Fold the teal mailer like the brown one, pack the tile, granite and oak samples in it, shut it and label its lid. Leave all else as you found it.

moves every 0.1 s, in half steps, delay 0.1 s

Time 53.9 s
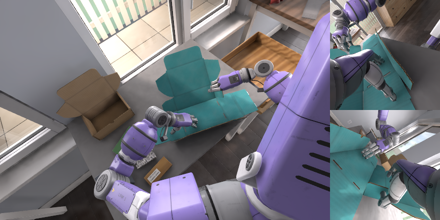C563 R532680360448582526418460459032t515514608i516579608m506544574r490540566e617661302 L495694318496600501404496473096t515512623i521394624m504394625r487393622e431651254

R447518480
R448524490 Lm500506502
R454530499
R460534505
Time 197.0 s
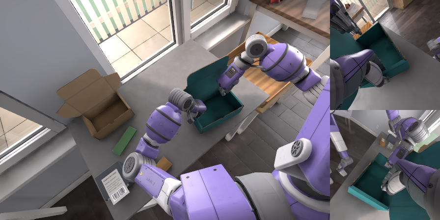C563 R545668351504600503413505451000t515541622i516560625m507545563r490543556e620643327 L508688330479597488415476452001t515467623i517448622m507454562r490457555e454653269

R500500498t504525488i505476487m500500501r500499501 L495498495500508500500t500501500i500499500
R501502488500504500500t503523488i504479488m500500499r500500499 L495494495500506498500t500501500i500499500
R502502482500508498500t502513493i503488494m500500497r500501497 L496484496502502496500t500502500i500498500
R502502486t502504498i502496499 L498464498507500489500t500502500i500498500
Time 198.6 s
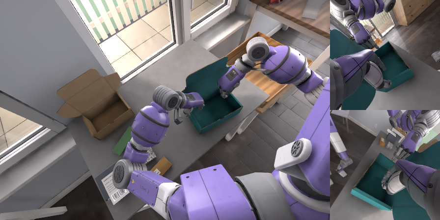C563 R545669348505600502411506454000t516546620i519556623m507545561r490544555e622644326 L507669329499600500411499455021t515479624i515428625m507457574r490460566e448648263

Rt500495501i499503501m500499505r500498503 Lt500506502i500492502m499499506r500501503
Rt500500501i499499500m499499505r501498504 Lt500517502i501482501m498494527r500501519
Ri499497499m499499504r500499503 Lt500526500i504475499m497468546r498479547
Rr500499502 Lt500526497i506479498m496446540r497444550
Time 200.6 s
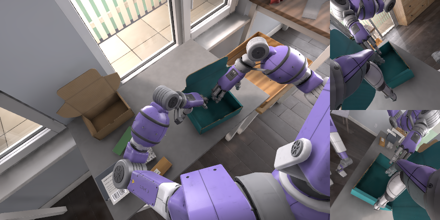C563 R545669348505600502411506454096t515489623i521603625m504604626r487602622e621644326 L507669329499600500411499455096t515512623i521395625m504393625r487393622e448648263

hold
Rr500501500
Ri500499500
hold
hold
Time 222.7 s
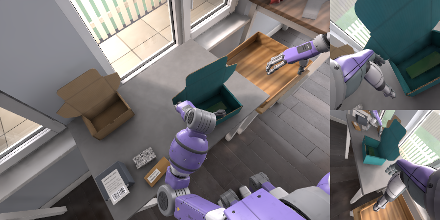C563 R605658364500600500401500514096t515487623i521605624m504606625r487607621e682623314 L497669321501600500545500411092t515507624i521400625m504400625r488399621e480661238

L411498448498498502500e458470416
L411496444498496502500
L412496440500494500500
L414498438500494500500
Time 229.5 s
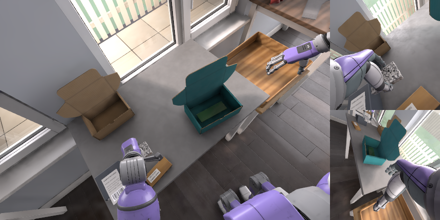C563 R605658364500600500401500514096t515487623i521605624m504606625r487607621e682623314 L448670287500600500554500416050t516490624i521425626m504424625r487424621e473646196

hold
hold
Lt499475496r500502500
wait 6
L531498523498502500500
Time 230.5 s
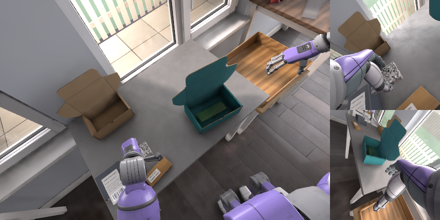C563 R605658364500600500401500514096t515487623i521605624m504606625r487607621e682623314 L448670287500600500554500416050t515490624i521425626m504424626r487423622e473646196

L562498545498504500500e491510541
L579496559500506500500
L579498559500506500500
L579498557500506500500
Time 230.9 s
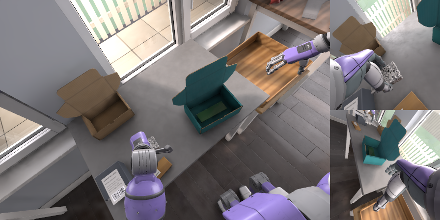C563 R605658364500600500401500514096t515487623i521605624m504606625r487607621e682623314 L458670295500600500552500414050t514490624i521425626m504424626r487423622e472648203

L577498557500506500500
L579498559502506500500
L579498557502506500500
L581498555t502475496
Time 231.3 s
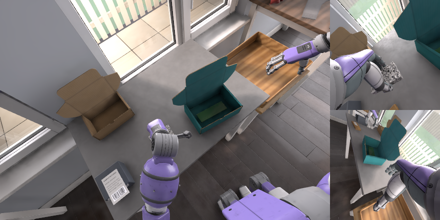C563 R605658364500600500401500514096t515487623i521605624m504606625r487607621e682623314 L474670307500600500548500412050t514490624i521425626m504424626r487423622e473653218

L583498555500504498500
L583498553
L584498550500502500500
L584498548
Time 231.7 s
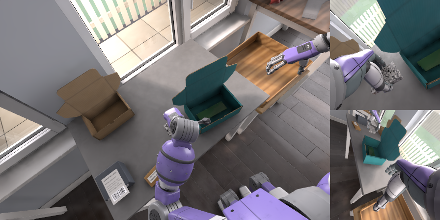C563 R605658364500600500401500514096t515487623i521605624m504606625r487607621e682623314 L491670318500600500546500411050t515490624i521425626m504424626r487423622e478659235

L582498547
L586498548
L584498548
L584500546
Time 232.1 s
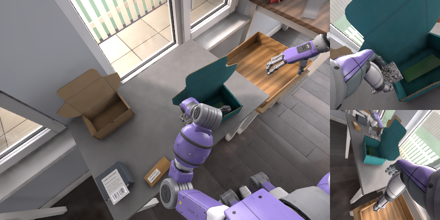C563 R605658364500600500401500514096t515487623i521605624m504606625r487607621e682623314 L510670329500600500546500411050t515490624i521425626m504424626r487424622e490663255

L580502545
L571512540
L561526535
L541546523e525512507
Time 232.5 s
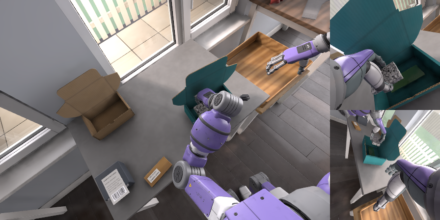C563 R605658364500600500401500514096t515487623i521605624m504606625r487607621e682623314 L526672339500600500546500411050t515490624i521425626m504424626r487424622e501663265

L526564513t500475496r501503500e513518488
L511574505e507522473
L502572502e504520469
L500554500e501514476
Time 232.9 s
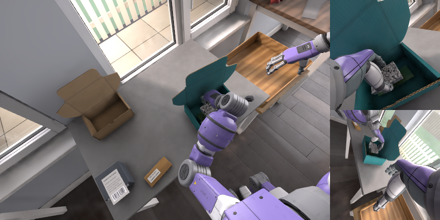C563 R605658364500600500401500514096t515487623i521605624m504606625r487607621e682623314 L531684341500600500546500411050t515490624i521425626m504424626r488424622e503666263

L500532500
L500514498
hold
hold
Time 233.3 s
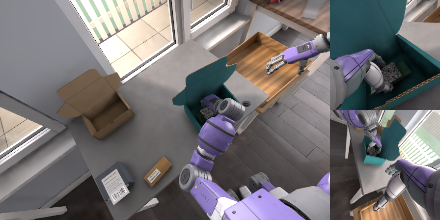C563 R605658364500600500401500514096t515487623i521605624m504606625r487607621e682623314 L531691341500600500546500411050t515490624i521425626m504424626r488424622e503668259

hold
hold
L500498500
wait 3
Lt499476496i499514497r500503499
L500500500t499488499i500507499m500504499r500502500
Lt501500500i501500500m500499500r500499500
Lt500501500i500499500
Lt500501500i500498500m500498500r500498500
Lt500501500i500498500m500498500r500497500
Lt500503500i500497500m500497500r500496500
Lt500507500i500489500m500489500r500489500
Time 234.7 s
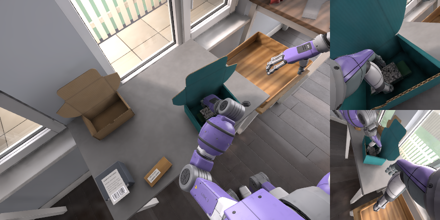C563 R605658364500600500401500514096t515487623i521605624m504606625r487607621e682623314 L531691341500600500546500411056t515493624i521422626m504422626r488422622e503668259

Lt500505500
Lt500501500
Lt500497500
hold
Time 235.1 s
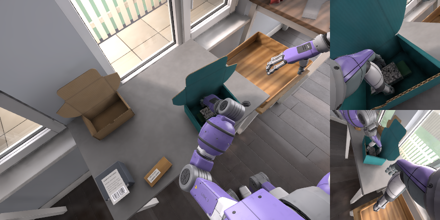C563 R605658364500600500401500514096t515487623i521605624m504606625r487607621e682623314 L531691341500600500546500411070t515497624i521412626m504411626r488411622e503668259

hold
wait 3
L502462498t500504500i500496500m500496500r500496500
L501424494t500510500i500490500m500490500r500490500
L495406489t500510500i500490500m500490500r500490500
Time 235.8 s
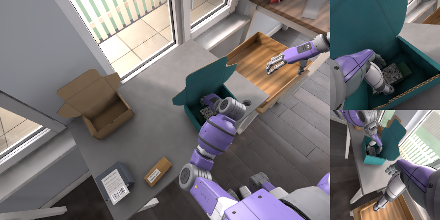C563 R605658364500600500401500514096t515487623i521605624m504606625r487607621e682623314 L531686341500600500546500411074t515498624i521409626m504408626r488408622e503668260

L484420484
L467440476
L450458470e460486487
L431478462e447490464
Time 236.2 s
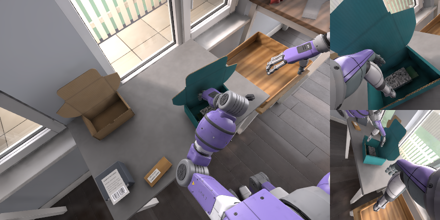C563 R605658364500600500401500514096t515487623i521605624m504606625r487607621e682623314 L525671336500600500546500411091t515506624i521400626m504400626r488400622e498663263

L416490456
L412500454
L412502454
L412500454
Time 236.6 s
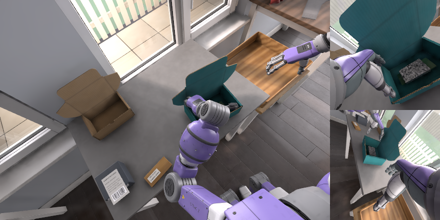C563 R605658364500600500401500514096t515487623i521605624m504606625r487607621e682623314 L507670327500600500545500411091t515506624i521400626m504400626r488400622e487663250

L410500452
L414500450
L417500445500498500500
L426498438502494498500e465476409
